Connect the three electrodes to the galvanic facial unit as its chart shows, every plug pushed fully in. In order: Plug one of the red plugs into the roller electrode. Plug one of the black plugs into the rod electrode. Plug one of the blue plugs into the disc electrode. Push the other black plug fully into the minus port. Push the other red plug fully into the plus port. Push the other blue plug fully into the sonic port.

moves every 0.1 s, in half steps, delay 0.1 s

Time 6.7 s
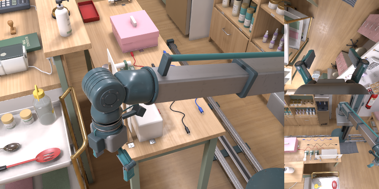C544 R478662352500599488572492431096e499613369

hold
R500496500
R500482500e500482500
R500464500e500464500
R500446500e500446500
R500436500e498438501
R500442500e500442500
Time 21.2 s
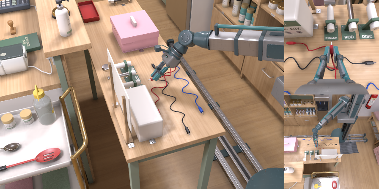C544 R509734520436575480470500595011e567686520

hold
R477500493
R454500486
R446502484
R454502486
R465500489499500503500
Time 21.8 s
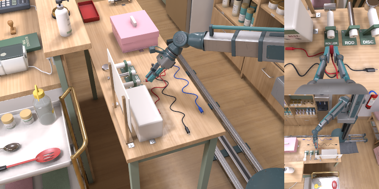C544 R502734518437575480470500595011e561687519

R468498490
R468500490499500503500
R463500490
R469500491
R477502493
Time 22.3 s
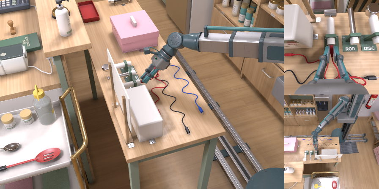C544 R497734516436574480469500595011e555687517

R493502500
R504500502499500503500
R508500505
hold
R508500502
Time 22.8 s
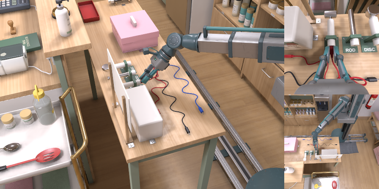C544 R496734516436574479469500595011e555687517

R508500502
hold
hold
R508500502501500497515
hold
hold
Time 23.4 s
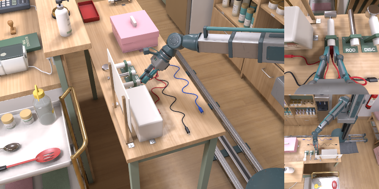C544 R497734516436574479469500595013e555687517

hold
R500500500
hold
R507486503500504500500
R519462507500508500500
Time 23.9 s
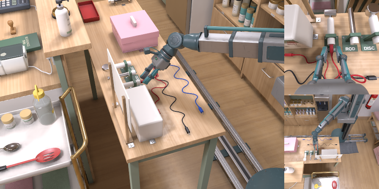C544 R498734516436574480470500595026e556687518

R530444514500518500500
R533440522500530500500
R527456528500540500500
R517476534500546500500
R511494536500546500500
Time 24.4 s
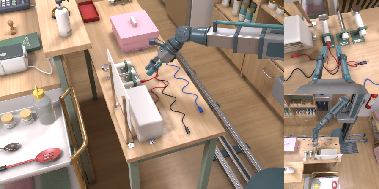C544 R503724520434574492488500599026e563678515

R507504538500546500500
R506508536500546500500
R506506536501548502500
R506506536501548502500
R507506538500548500500
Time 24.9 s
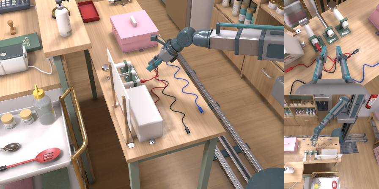C544 R505724529435574518527500596026e565679509

R509506537500546500500
R508506535500546500500
R508506535500546500500
R507506538500548500500
R509506537500548500500
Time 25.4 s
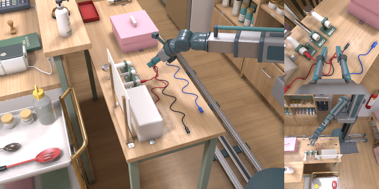C544 R507726537444574537555501583026e562680507

R508506535500548500500
R508506535500548500500
R508506535500546500500
R509506537502546499500
R511506536502546499500
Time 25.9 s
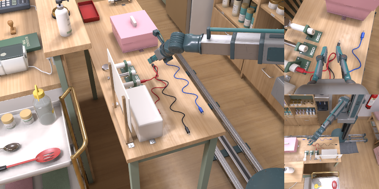C544 R509727544460574554581501559026e555681505

R508510532500544500500
R507520526500536500500
R503520517500524500500
R503514508
hold
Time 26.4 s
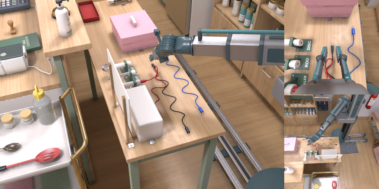C544 R510730550476574563594501535026e547684506

R503502501500502500500
R500502500
hold
hold
hold
R499528506
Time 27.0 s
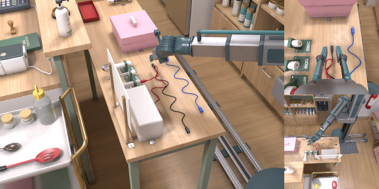C544 R510731551477574563594501534026e547684506

R496556512499500498500
R493572516
R494564513
R498542508
hold
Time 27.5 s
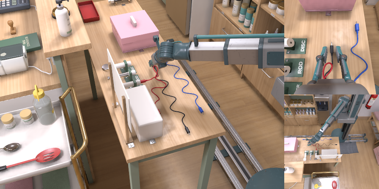C544 R509741553478575563594500534026e545693509

hold
hold
R500500500
R500500500500500500474
hold
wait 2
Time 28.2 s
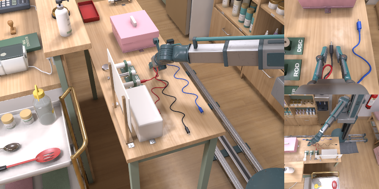C544 R509743553478575563594500534024e545695509

hold
hold
R500496500500498500500
R507472503502492499500
R515446505502482499500
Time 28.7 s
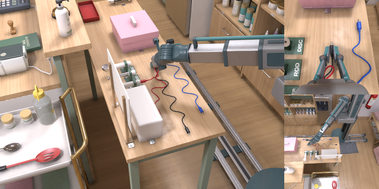C544 R509743553477575563594500534011e545695509

R522428505500472500500
R523428502500464500500
R511446495500458500500
R503470489500456500500
R493488485501454502500
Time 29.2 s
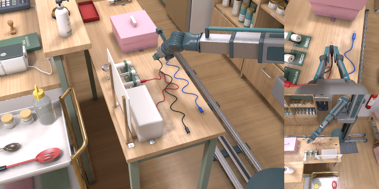C544 R513730553464575556583499556011e555684512

R492496484501454502500
R491500482500452500500
R491500482500452500500
R490500480500452500500
R491500482500454500500
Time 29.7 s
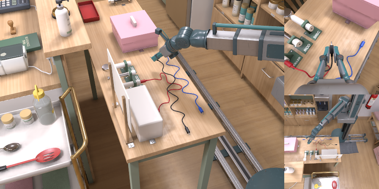C544 R511729550446575540559499581011e563682516

R491500482500452500500
R491500482500452500500
R491500482500452500500
R491500482500452500500
R491500482500452500500
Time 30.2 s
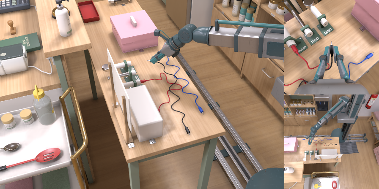C544 R509729546436575518527499596011e567682522

R493500481500452500500
R493500481500452500500
R493500481500452500500
R493502481499452498500
R491504482499454498500
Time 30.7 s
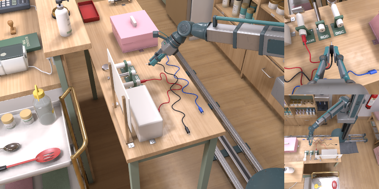C544 R507729541434575492488499599011e566683532

R484518482500464500500
R476532484498476501500
R481530488500486500500
R490516495500494500500
hold
